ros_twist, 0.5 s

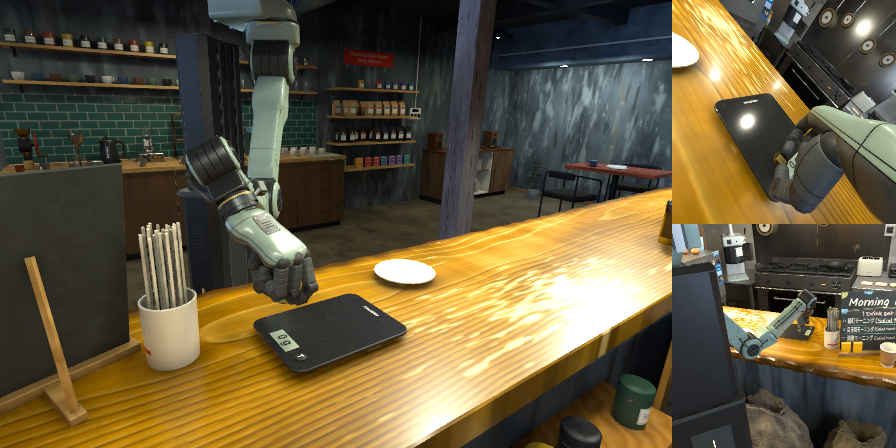R 292 -557 54, 0 0 -100, 94 -34 0, 8, tips 22 36 129, 24 74 131, 8 52 82, -13 50 73. Camera 502 -1134 373, -20 94 -28, 98 21 2

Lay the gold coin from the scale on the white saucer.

twist: {linear: {x: 0.097, y: 0.142, z: 0.014}, angular: {x: 0.00, y: 0.00, z: 0.00}}
gripper: {position: 0.006}
thumb: {thumb_x: 0.000, thumb_y: 0.000, thumb_z: 0.000}
index: {index_x: 0.000, index_y: 0.000, index_z: 0.000}
middle: {middle_x: 0.000, middle_y: 0.000, middle_z: 0.000}
ring: {ring_x: 0.000, ring_y: 0.000, ring_z: 0.000}
